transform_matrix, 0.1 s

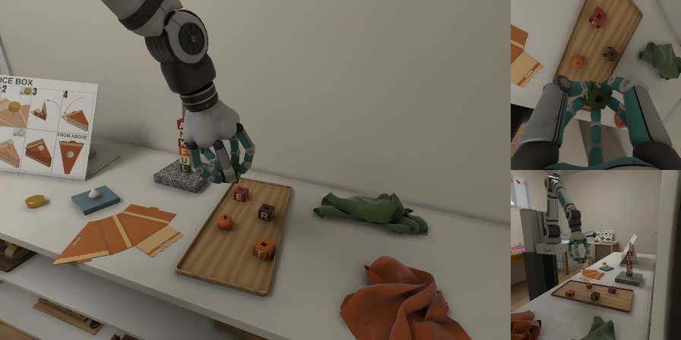R 489 -301 186, 28 -24 -93, -44 -89 10, 34, tips 0 -24 146, 26 -8 147, 15 21 147, -15 20 145, -26 -7 147. Base. Camera 34 -447 431, 87 17 -45, 23 -97 7
matrix: 0.855 -0.437 0.280 0.489 -0.376 -0.894 -0.244 -0.301 0.357 0.104 -0.928 0.186; gripper: 0.034; thumb: 0.000 -0.024 0.146; index: 0.026 -0.008 0.147; middle: 0.015 0.021 0.147; ring: -0.015 0.020 0.145; little: -0.026 -0.007 0.147
base: 0.000 0.000 0.000

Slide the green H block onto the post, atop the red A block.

matrix: 0.908 -0.289 0.302 0.514 -0.231 -0.949 -0.215 -0.280 0.349 0.126 -0.929 0.205; gripper: 0.019; thumb: 0.000 -0.022 0.145; index: 0.021 -0.006 0.145; middle: 0.013 0.015 0.144; ring: -0.015 0.021 0.145; little: -0.018 -0.006 0.144
